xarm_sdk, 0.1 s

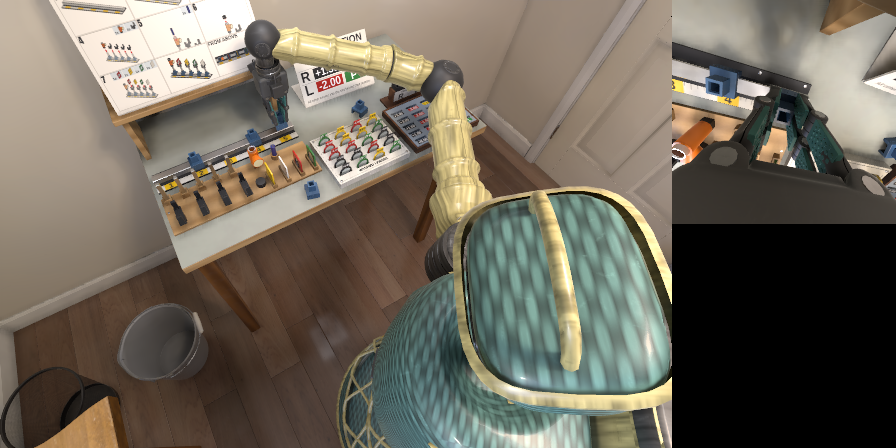R 622 -607 68, 0 0 -100, -72 -69 0, 20. Base. Camera 232 148 817, 14 -49 -86, -97 -26 -1
arm.set_servo_cartesian([621.7, -606.9, 68.5, 179.8, 0.0, -46.0])
arm.set_gripper_position(149)
base.move(0.0, 0.0, 0.0)

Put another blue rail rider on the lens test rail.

arm.set_servo_cartesian([623.9, -606.8, 56.6, 180.2, 0.5, -45.4])
arm.set_gripper_position(0)
